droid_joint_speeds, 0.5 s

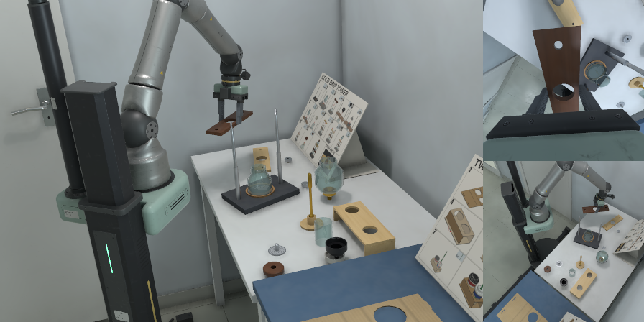R joints 8 30 0 106 1 55 -2, 489 -65 238, -20 3 -98, -13 -99 -1, 59. Torso joints 550. Base. Camera -1237 -926 954, 82 40 -41, 40 -91 -9

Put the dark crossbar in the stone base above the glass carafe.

[0.20, -0.35, -0.22, 0.07, 0.15, 0.28, 0.29, 0.59, 0.000, 0.000, 0.000, 0.000]
